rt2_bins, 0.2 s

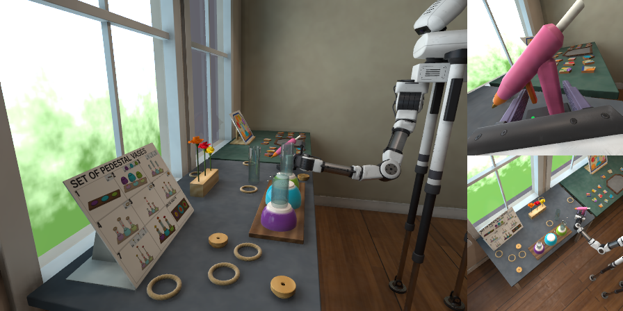R 794 118 859, 63 -77 -7, -78 -63 0, 69. Base. Camera 411 1588 1255, 43 -87 -26, -90 -44 0

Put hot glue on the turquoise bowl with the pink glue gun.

0 128 128 128 128 128 128 105 128 128 128
